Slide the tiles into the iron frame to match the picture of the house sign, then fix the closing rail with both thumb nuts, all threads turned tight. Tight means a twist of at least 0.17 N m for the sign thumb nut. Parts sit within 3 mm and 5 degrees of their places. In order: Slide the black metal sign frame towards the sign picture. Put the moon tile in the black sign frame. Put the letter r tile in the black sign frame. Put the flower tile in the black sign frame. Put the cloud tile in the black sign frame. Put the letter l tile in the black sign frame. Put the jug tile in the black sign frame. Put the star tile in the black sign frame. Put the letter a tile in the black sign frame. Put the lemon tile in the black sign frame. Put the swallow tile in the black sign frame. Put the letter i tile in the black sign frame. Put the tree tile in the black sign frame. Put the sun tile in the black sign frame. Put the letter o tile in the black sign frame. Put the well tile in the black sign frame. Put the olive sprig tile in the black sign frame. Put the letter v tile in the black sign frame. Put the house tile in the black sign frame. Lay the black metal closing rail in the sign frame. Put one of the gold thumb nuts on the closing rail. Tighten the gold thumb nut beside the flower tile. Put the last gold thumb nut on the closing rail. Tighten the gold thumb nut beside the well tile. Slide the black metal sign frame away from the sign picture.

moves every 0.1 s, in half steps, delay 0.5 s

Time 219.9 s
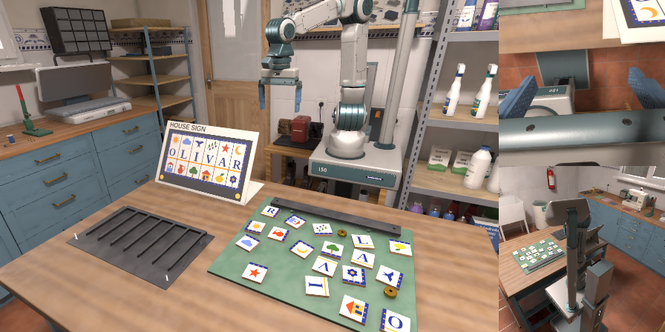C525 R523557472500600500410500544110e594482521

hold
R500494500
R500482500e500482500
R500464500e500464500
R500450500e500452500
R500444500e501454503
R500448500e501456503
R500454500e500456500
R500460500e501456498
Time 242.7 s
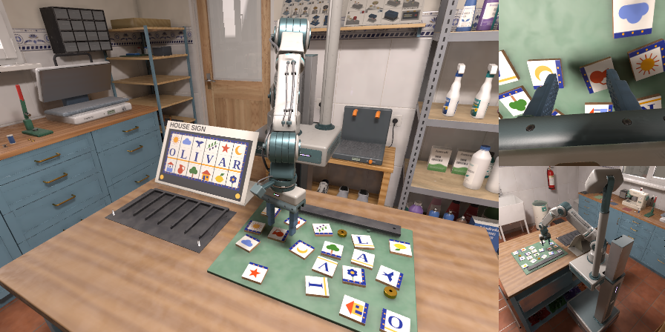C525 R522619393500600500426500568058e533504460

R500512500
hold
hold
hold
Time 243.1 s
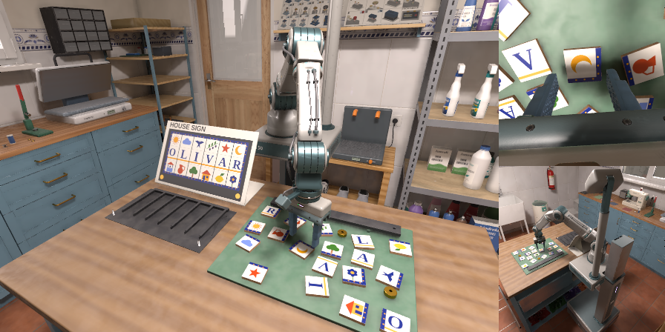C525 R531623388500600500428500570058e538510456

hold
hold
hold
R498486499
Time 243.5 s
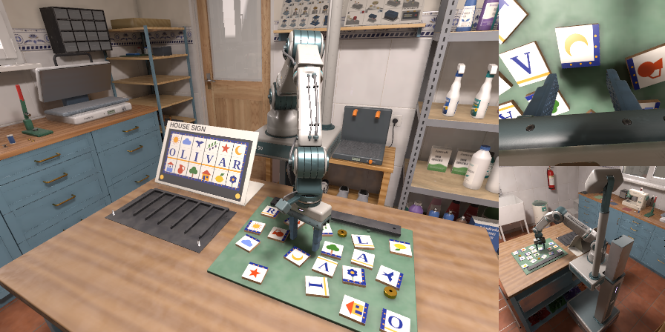C525 R531625388500600499429500570058e538510456

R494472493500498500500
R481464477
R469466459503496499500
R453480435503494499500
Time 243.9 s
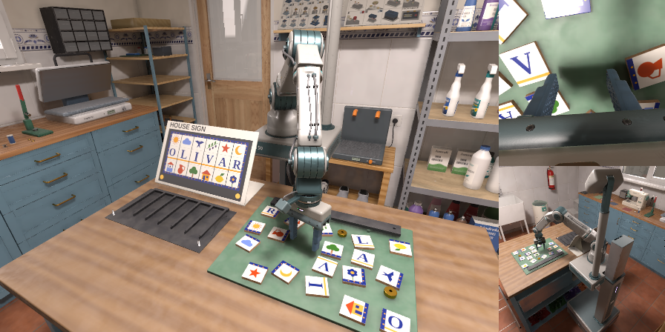C525 R531625388500600499429500570058e538510456

R445494423500494500500
R450514434500496500500
R464524452500496500500
R482530475
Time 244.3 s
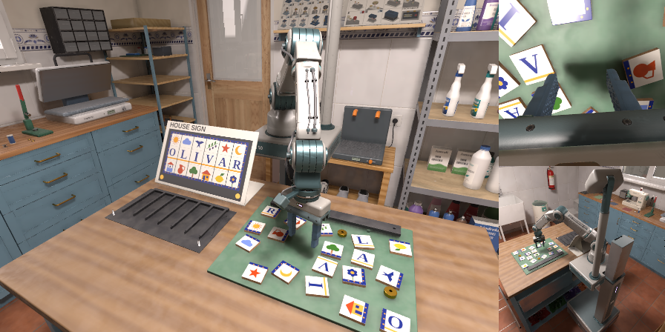C525 R527618382500600500427500568058e536510456

R491528490
R499520497497500501500
R500512500
R500506500
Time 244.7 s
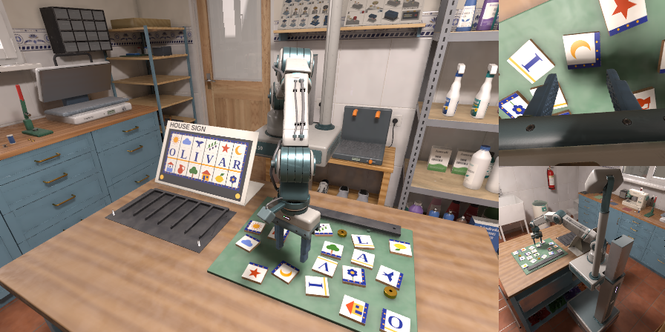C525 R519620371500600501425500566058e530524449

hold
hold
hold
R497506501
